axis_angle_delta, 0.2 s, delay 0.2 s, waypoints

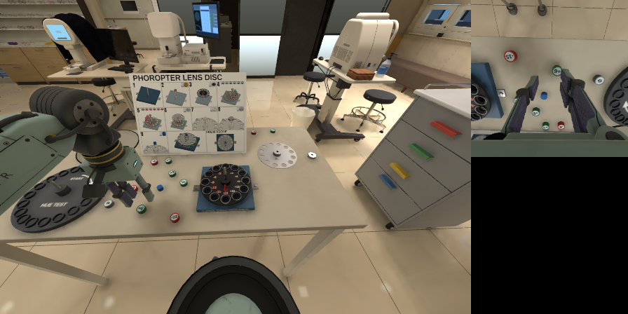R 478 249 70, 0 -1 -100, -3 100 -1, 40. Base. Camera 238 -2 435, 72 -2 -69, -3 -100 0

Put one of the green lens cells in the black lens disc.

position: -0.5 1.8 -2.4; rotation: 1.00 0.04 0.00 0.4
base: 0.0 0.0 0.0
